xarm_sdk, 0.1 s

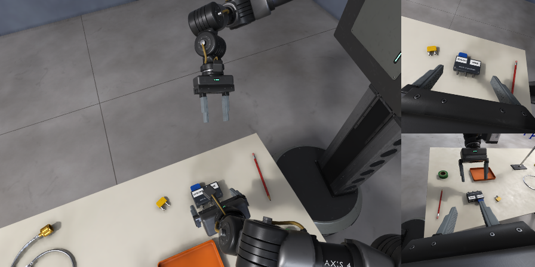R 570 36 198, 10 80 -60, 95 10 29, 52. L 623 247 101, 15 -65 -74, -97 -23 0, 110. Camera 657 482 787, -5 -56 -83, -98 17 -6
right.set_servo_cartesian([570.2, 35.9, 197.6, 154.4, -48.6, 115.6])
right.set_gripper_position(400)
left.set_servo_cartesian([623.3, 246.7, 101.2, -179.7, -41.9, -77.2])
left.set_gripper_position(848)

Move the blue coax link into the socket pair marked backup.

right.set_servo_cartesian([570.6, 35.5, 197.3, 154.5, -48.6, 115.6])
left.set_servo_cartesian([621.5, 255.6, 119.9, -180.0, -42.0, -77.1])
